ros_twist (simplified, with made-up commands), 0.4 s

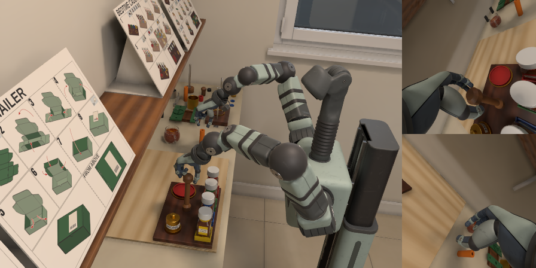R 461 -264 181, 0 0 -100, 99 -12 0, 14, tips 13 21 104, 13 58 105, 5 37 62, -8 34 55. L 466 73 165, 0 0 -100, -87 49 0, 43, tips 13 -12 104, 20 -67 105, 6 -68 106, -8 -34 55. Base. Camera 320 1165 977, 9 -86 -51, -99 -14 6

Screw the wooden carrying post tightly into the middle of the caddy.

right_twist: {linear: {x: 0.000, y: -0.002, z: -0.001}, angular: {x: 0.00, y: 0.00, z: 0.00}}
right_gripper: {position: 0.014}
right_thumb: {thumb_x: 0.000, thumb_y: 0.000, thumb_z: 0.000}
right_index: {index_x: 0.000, index_y: 0.000, index_z: 0.000}
right_middle: {middle_x: 0.000, middle_y: 0.000, middle_z: 0.000}
right_ring: {ring_x: 0.000, ring_y: 0.000, ring_z: 0.000}
left_twist: {linear: {x: 0.003, y: 0.002, z: 0.000}, angular: {x: 0.00, y: 0.01, z: 2.04}}
left_gripper: {position: 0.043}
left_thumb: {thumb_x: 0.000, thumb_y: 0.000, thumb_z: 0.000}
left_index: {index_x: 0.000, index_y: 0.000, index_z: 0.000}
left_middle: {middle_x: 0.000, middle_y: 0.000, middle_z: 0.000}
left_ring: {ring_x: 0.000, ring_y: 0.000, ring_z: 0.000}
cmd_vel: {linear: {x: 0.000, y: 0.000}, angular: {z: 0.000}}
